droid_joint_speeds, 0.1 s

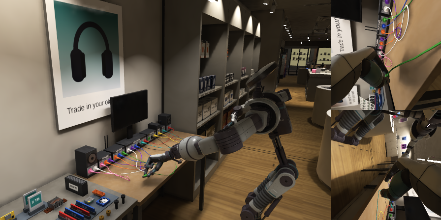R joints 98 104 -101 129 149 -47 -151, 417 -342 138, 61 44 -66, -50 86 12, 16, tips 21 33 153, 23 84 155, 9 54 92. L joints 111 85 -118 113 4 -54 49, 644 639 73, 22 71 -67, -98 18 -13, 3, tips 19 -40 153, 24 -71 155, 9 -56 78. Torso joints 487. Base. Camera -138 1760 835, 49 -84 -24, -86 -50 1

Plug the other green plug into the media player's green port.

[0.00, 0.01, 0.00, 0.01, 0.00, 0.00, -0.01, 0.86, 0.000, 0.000, 0.000, 0.000, 0.000, 0.000, 0.000, 0.000, 0.000, -0.04, -0.18, 0.15, 0.13, 0.03, 0.20, -0.26, 1.00, 0.000, 0.000, 0.000, 0.001, -0.018, -0.003, 0.000, 0.000, 0.000, 0.000, 0.000, 0.000, 0.00]
